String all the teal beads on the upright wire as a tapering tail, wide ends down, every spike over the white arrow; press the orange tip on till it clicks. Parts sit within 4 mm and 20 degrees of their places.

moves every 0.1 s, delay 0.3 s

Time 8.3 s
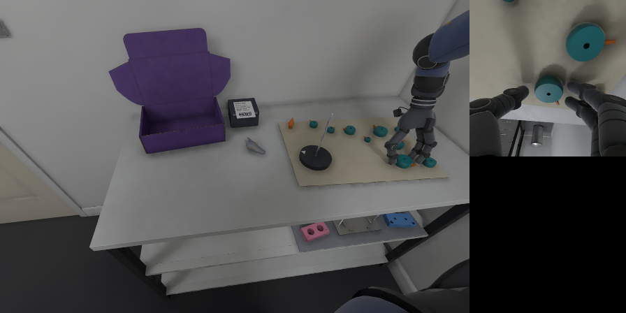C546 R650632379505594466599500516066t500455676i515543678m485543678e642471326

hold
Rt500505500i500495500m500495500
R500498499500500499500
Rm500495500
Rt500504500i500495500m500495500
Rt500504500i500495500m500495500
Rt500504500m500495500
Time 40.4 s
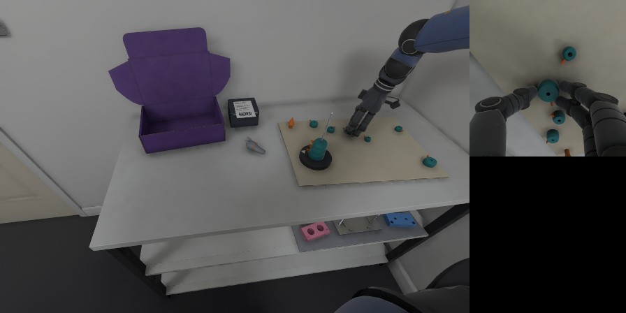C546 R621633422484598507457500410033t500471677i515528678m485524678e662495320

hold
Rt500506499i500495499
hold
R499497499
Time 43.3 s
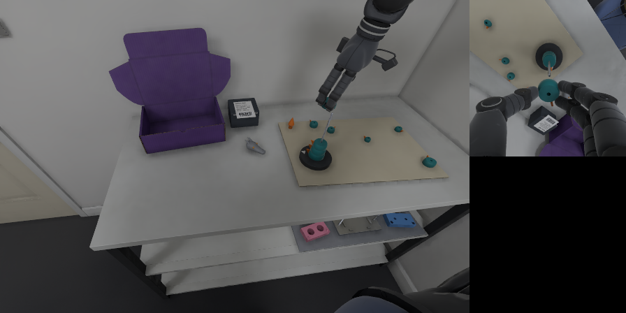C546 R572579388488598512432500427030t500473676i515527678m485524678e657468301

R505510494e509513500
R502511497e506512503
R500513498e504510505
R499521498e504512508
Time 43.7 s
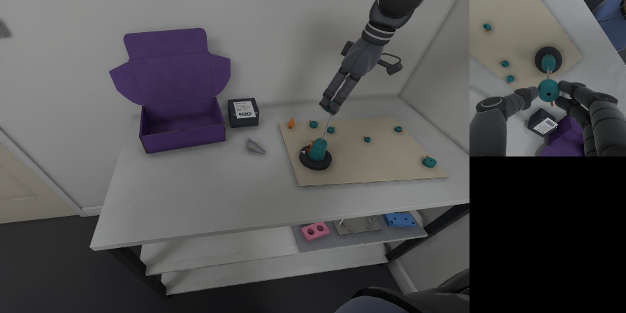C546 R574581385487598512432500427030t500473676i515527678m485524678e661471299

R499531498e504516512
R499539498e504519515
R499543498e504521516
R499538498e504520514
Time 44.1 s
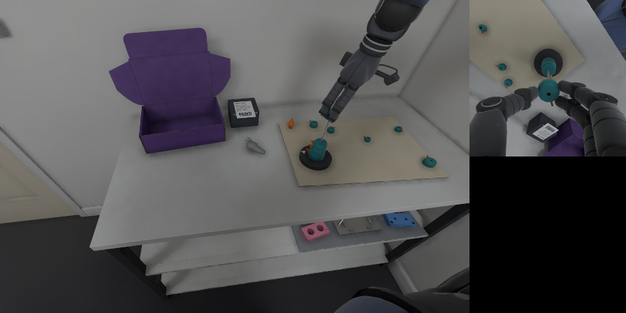C546 R575588385487599512432500427030t500473676i515527678m485524678e662474301

R499530498
R499520498
R499512498
R499505498
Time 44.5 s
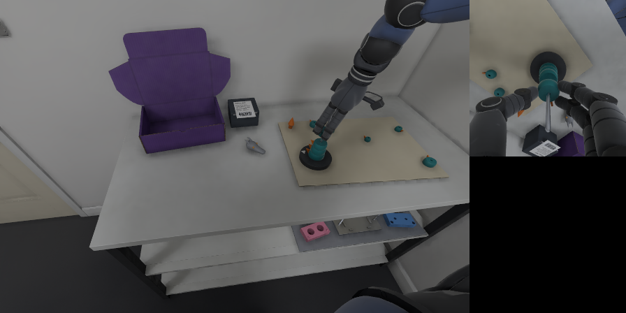C546 R575606384488599511432500427030t500473676i515526678m485524678e662481308

hold
hold
Rt500507498i500495499m500496499
Rt500499502i500504503m500505503
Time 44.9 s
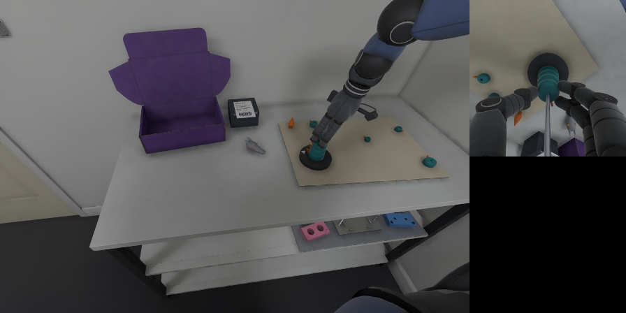C546 R575612384488599512432500427030t500472676i515526678m485524677e662484310

Rt500475507i500520505m500525507
Rt500457506i500542505m500547506
Rt500445498i500547501m500550501
Rt500460494i500536497m500537496
Rt500478494i500523495m500525493
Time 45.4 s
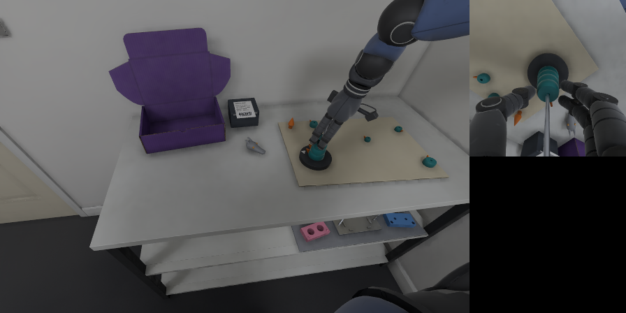C546 R575612384487598512432500427057t500459682i515538682m485538683e663484310

Rt500491497i500516495m500513495
Rt500497499i500510497
R500498499t500502499i500499498m500498499
R503494496t500511500i500489500m500489500
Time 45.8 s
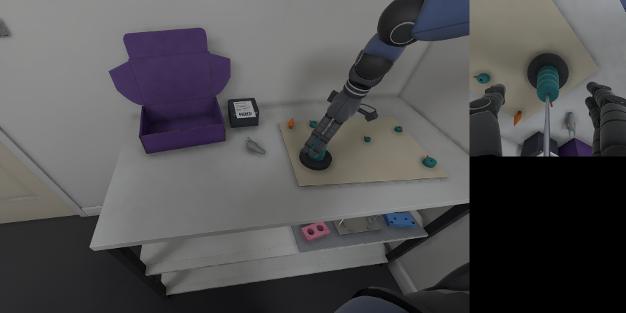C546 R575612384487598512432500427151t500411678i515583680m485586680e663484310

R507488492t500511500i500489500m500489500
R517482487501502499500t500511499i500489499m500490499
R527479484502505498500t500508499i500490499m500490499
R538487488504510496500t500506500i500489500m500489500
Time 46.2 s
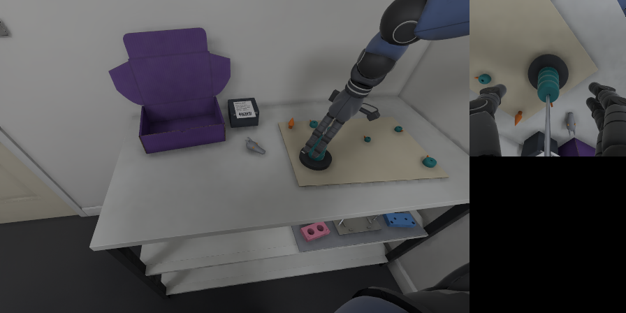C546 R576611383487598512432500427142t500416677i515581679m485581679e663484309

R547498493505516494500t500506500i500488500m500488500
R552506497506520493500t500506500i500487500m500488500
R552508498506521494500t500507500i500488500m500488500e525537474
R545508498505518496500t500508500i500488500m500488500
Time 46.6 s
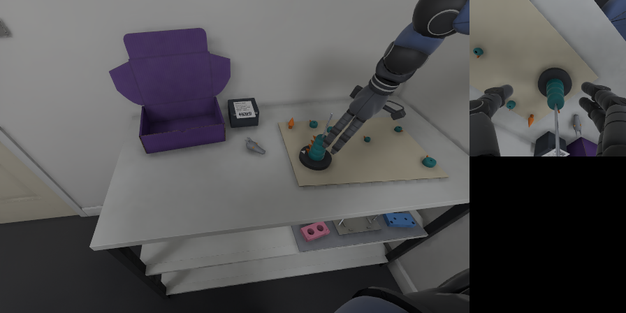C546 R590605379492598518425506435119t500427677i515568678m485568678e673489296

R537507497504515497500t500509500i500488498m500488500e516528480
R533506498504513497500t500509500i500488494m500488496e507505482
R535506498503514498500t500509500i500488488m500488490e501484479
R540506498503515499500t500510500i500488485m500487483e496470476
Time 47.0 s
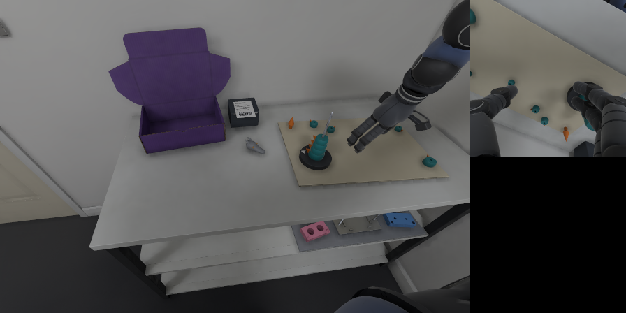C546 R611609378503597526410514458095t500436677i515552678m485554678e683504284

R544507498503516500500t500509500i500496493m500491487e498477474
R549509498503518502500t500511493i500496494m500497493e502489472
R553511498503520504500t500512487m500499498e503496473
R555511499502520505500t500512484i500498497
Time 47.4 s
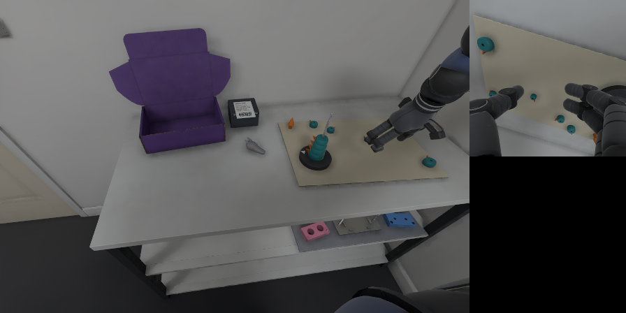C546 R627613378510595529404516479066t500447677i515536664m485536665e684500275

R555511499500520505500t500508494i500499499m500498499
R554512499499520505500t500501504i500498499m500497499e500496490
R552513499499519506500t500499502i500501500m500500499e498494496
R544514499498517506500t500501495i500501500
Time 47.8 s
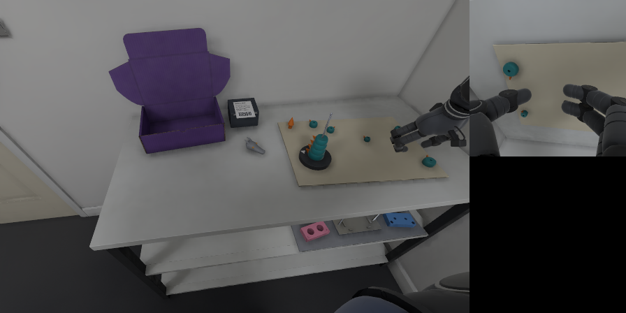C546 R650618377511595528401509508048t500463663i515533660m485534661e684495264

R533514498498513504500t500501496i500499500m500499500
R518516498499509502500t500501496i500501500m500501500
R505513499501505500500i500499500m500499500
R499506499t500501497i500501500m500501500
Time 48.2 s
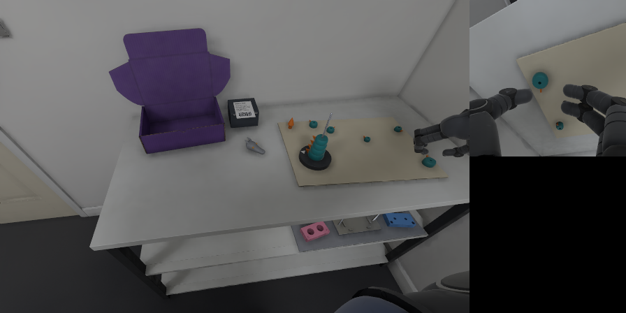C546 R671625377509597522406501534046t500464662i515533660m485533660e684494261

R498500499
R499498499500500500500t500500499
hold
hold
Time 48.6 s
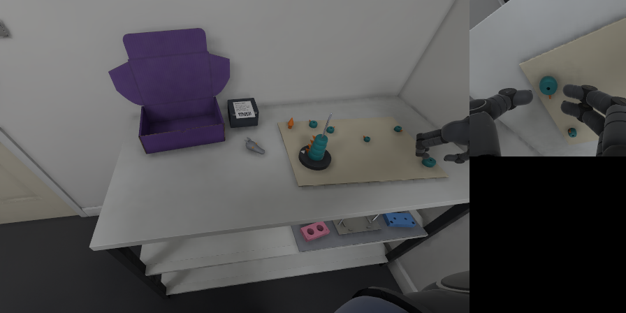C546 R674630377509597522408500540045t500465659i515533660m485533660e685497262

R500502500
R500507501
R500512500
R500514499t500503500i500496500m500496500
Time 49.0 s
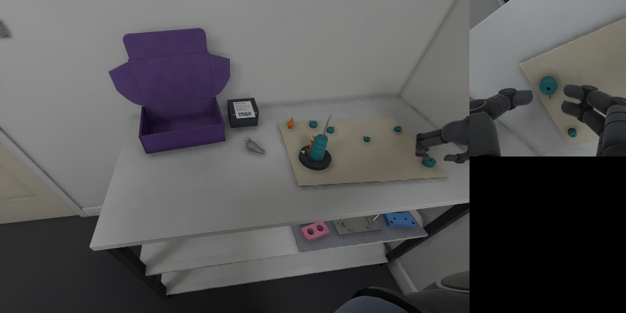C546 R674630377509597522408500540046t500465658i515534660m485533660e685497262

R499512499i500495500
R499508499t500504500i500495500m500495500
R499503499t500505500i500495500m500496500
R499500499t500505500i500495500m500496500
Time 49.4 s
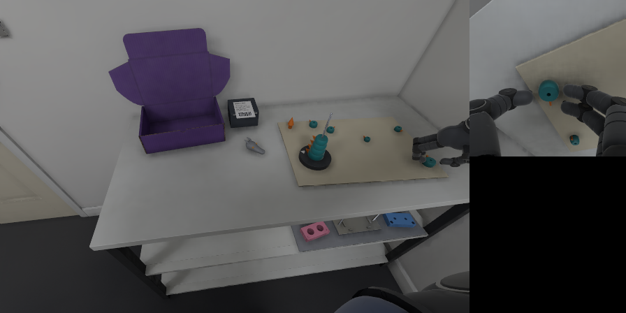C546 R675636377509597522408500540043t500466658i515532660m485532660e686500263

Ri500495500m500496500
Rt500503500i500495500m500496500
Rt500503500i500499500m500496500
Rt500498500i500501500m500496501
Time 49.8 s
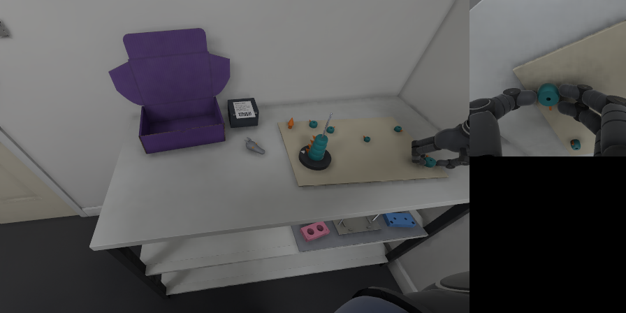C546 R675638377509597522408500540032t500472659i515526660m485527660e687502264

Rm500496501
Rt500500499i500499500m500501500
Rt500503499i500498499m500500499
Rt500504499i500497499m500499499
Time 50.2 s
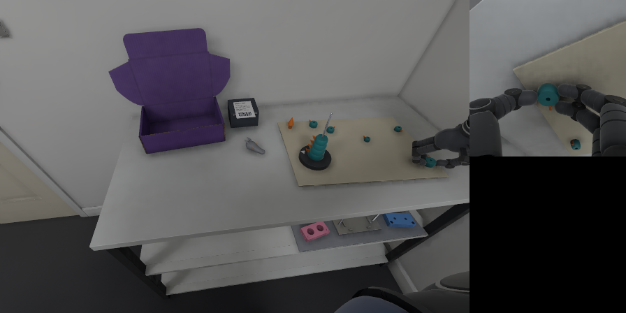C546 R675638377509597522408500540029t500472659i515525660m485522660e687502264

hold
hold
R499490499t500503499i500497499m500498499
R498481499i500496499
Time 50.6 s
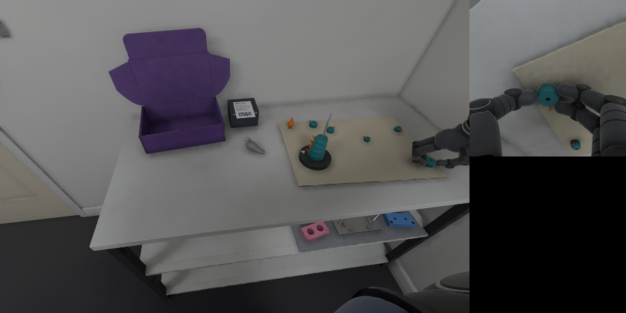C546 R675638377509597522408500540028t500473658i515525660m485522660e687502264

R493468499501498499500
R484460500501494497500t500504499m500497499
R469460503502488495500
R454466504502483494500
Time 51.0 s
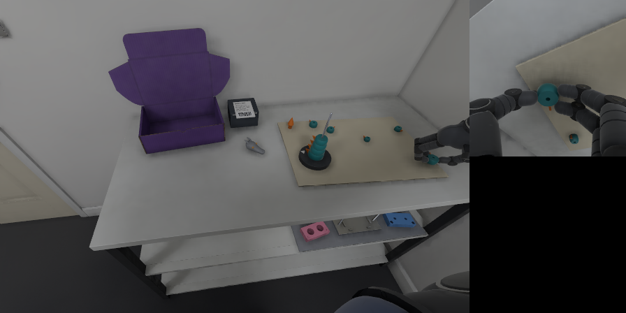C546 R674633377509597522408500539028t500473658i515524660m485522660e686500263

R447470505502480493500t500505498i500495498m500496498e495492509
R444472505501479493500e495493514
R444473505500479495500e495496517
R444473505499479496500e494496519
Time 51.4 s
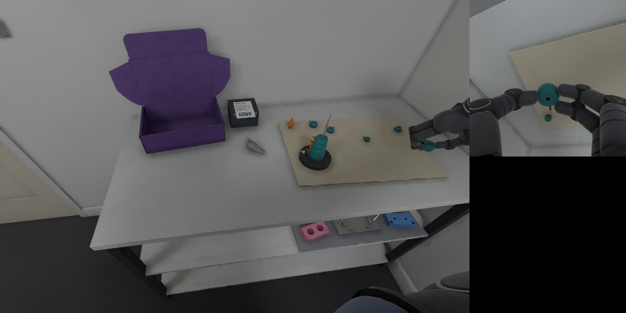C546 R659617379512595527402507521027t500473659i515524661m485522660e684493261

R445473505498479497500e492492521
R445473506497479498500e489488524
R444473506496478499500e486483524
R445474506496478501500e483480522
